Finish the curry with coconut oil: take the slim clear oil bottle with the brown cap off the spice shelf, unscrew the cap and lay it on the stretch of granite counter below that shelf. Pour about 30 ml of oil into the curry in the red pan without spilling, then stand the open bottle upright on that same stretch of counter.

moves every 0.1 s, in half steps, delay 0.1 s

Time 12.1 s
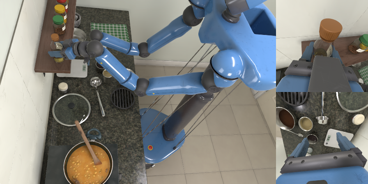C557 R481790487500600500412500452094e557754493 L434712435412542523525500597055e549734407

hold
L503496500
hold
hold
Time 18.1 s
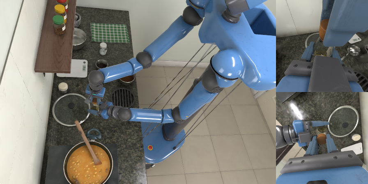C557 R488780405500600500402500518030e552733453 L482800407416542535539500592055e612772390

hold
hold
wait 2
R501498502500484500500
R501496502500466500500
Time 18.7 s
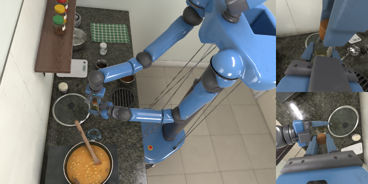C557 R488779405500600500401500515030e552733453 L482800407416542534537501593055e612772391

R502498503500446500500
R501498502502426499500
R503498500502408499500
R503498500500396500500
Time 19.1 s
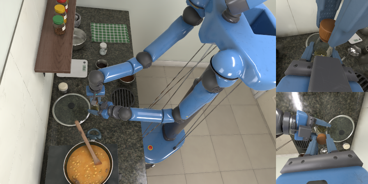C557 R488779406500600500406500465030e552733453 L483800407416542534538501593055e612772391

R503498500500394500500
R503498500499394498500
R503498500500394497500 L498500501503500498500
R503498500500394497500
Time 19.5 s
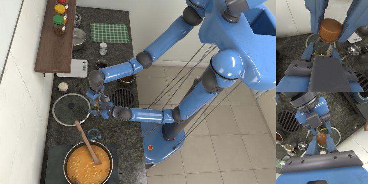C557 R488779405499600501461500408030e552733453 L483800407416542534538502592055e612772391

R504498499500394497500
R506498501500394497500
R506498501499394496500
R504498502499394496500
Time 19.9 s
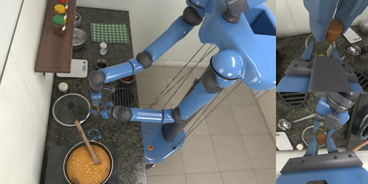C557 R488779405498600500540501408030e552733453 L483801407416542534539502592055e612772391

R505498504500394497500
R505500504500396497500
R505500504502396496500
R505500504503394498500
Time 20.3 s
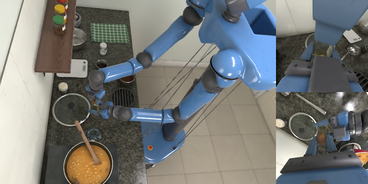C557 R488779405498600499593501464030e552733453 L483801408416542535539501592055e612772391

R505500504503394498500 L498498497
R505500504503394498500
R504500505503394498500
R504500505503394498500
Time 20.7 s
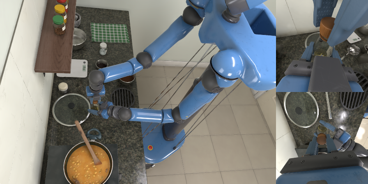C557 R488779405499600499590502543030e552734453 L483801408416542535539500592055e612772391

R504500505504394499500
R504500505504396499500
R504500505504396499500
R501500504504394499500
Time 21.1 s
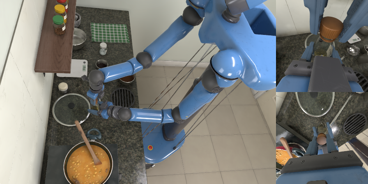C557 R488779405499600499532502595030e552734453 L483801408416542535539500592055e612772391

R501502504504394499500
R502500503503402500500
R501488502500440500500
R501478502500480500500
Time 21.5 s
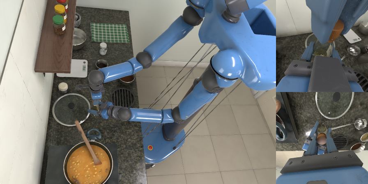C557 R488777406500600500466500594030e552733453 L482800407416542535538500592055e612772391

R501482502
hold
R502498499500500500500
hold
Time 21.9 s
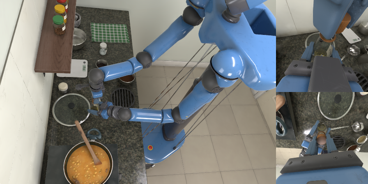C557 R489776405500600500465500594030e551733453 L482801407416542535538500592055e611772390

hold
hold
R505488509498502501500
R513480520498506504500 L502496499
